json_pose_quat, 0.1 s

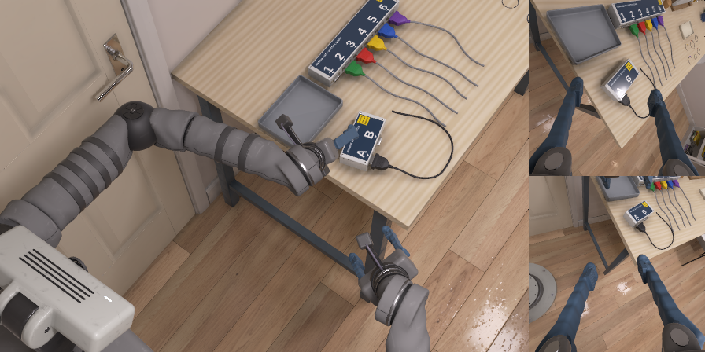R 543 -198 230, 45 53 -72, 89 -24 38, 68. L 695 41 174, 65 23 -72, 70 -55 46, 109. Camera 56 -461 1588, 31 35 -89, 66 -74 -6
{"right": {"position": [0.543, -0.198, 0.230], "rotation": [0.053, -0.695, -0.613, -0.372], "gripper": 0.068}, "left": {"position": [0.695, 0.041, 0.174], "rotation": [0.072, 0.800, 0.469, 0.367], "gripper": 0.109}}

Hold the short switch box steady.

{"right": {"position": [0.569, -0.190, 0.210], "rotation": [0.127, -0.756, -0.481, -0.426], "gripper": 0.063}, "left": {"position": [0.726, 0.015, 0.137], "rotation": [0.005, 0.846, 0.296, 0.444]}}
